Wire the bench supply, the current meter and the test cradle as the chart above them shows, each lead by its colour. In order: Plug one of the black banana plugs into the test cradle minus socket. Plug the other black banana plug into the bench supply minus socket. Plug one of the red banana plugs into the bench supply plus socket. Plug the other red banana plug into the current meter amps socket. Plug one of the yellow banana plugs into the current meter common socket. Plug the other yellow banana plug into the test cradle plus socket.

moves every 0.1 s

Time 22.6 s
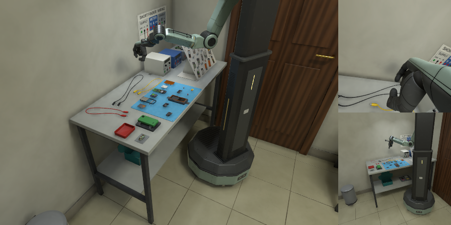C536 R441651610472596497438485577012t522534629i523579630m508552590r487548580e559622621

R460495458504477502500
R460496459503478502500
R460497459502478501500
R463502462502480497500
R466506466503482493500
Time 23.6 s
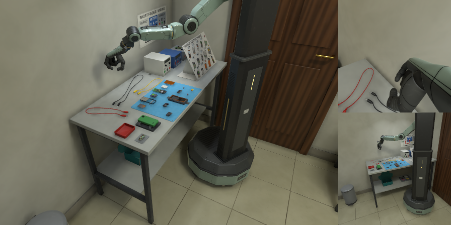C536 R411654578495600495404497528012t522534629i523579630m508552590r487548580e524594607

R494504495501497496500
hold
hold
R501500501500500500500
hold
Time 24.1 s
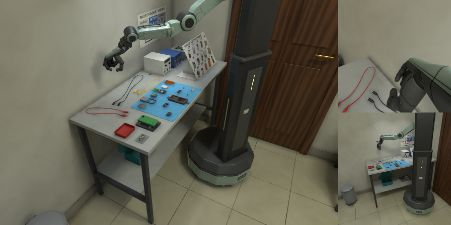C536 R410656576499600496403500525012t522534629i523579630m508552590r487548580e521589605

hold
R500502500
R501506501e501507501
R501510501e501514501
R501516500e500518500
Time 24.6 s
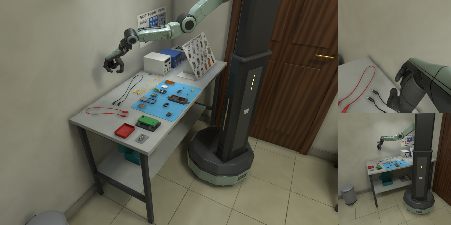C536 R410659576499600497403500525012t522534629i523579630m508552590r487548580e521592606

R499520500e500519500
R499524500e499520500
R500526500e499520500
R501523500e500521500
R501519500e501521500
